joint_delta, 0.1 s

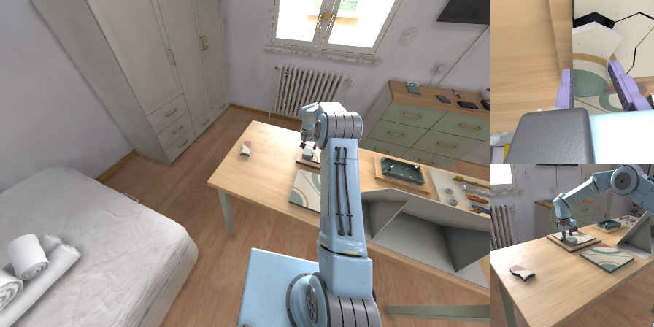R joints -6 55 -5 65 -22 71 -13, 712 24 64, -1 -10 -99, -3 -99 10, 45. Torso joints 534. Base. Camera 17 201 659, 65 14 -75, 21 -98 0

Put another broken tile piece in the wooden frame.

R500502500500501497502490 B500500500
